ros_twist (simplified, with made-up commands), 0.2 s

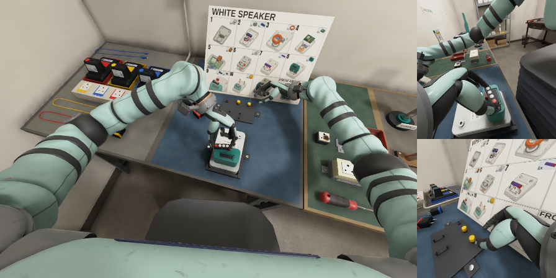R 596 -162 47, -23 74 -63, 95 30 0, 14, tips 13 21 105, 13 58 106, 6 37 62. L 337 -18 122, -57 -1 -82, -3 100 0, 27, tips 13 -11 104, 13 -63 105, 5 -38 53. Base. Head 4 54. Camera 135 5 539, 46 4 -88, 7 -100 -1

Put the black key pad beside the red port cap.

right_twist: {linear: {x: 0.001, y: -0.002, z: -0.001}, angular: {x: 0.00, y: 0.00, z: 0.00}}
right_gripper: {position: 0.014}
right_thumb: {thumb_x: 0.000, thumb_y: 0.000, thumb_z: 0.000}
right_index: {index_x: 0.000, index_y: 0.000, index_z: 0.000}
right_middle: {middle_x: 0.000, middle_y: 0.000, middle_z: 0.000}
left_twist: {linear: {x: -0.058, y: -0.063, z: -0.034}, angular: {x: 0.00, y: 0.00, z: -0.82}}
left_gripper: {position: 0.012}
left_thumb: {thumb_x: 0.000, thumb_y: 0.000, thumb_z: 0.000}
left_index: {index_x: 0.000, index_y: 0.000, index_z: 0.000}
left_middle: {middle_x: 0.000, middle_y: 0.000, middle_z: 0.000}
cmd_vel: {linear: {x: 0.000, y: 0.000}, angular: {z: 0.00}}
head: {pan: 0.00, tilt: 0.00}
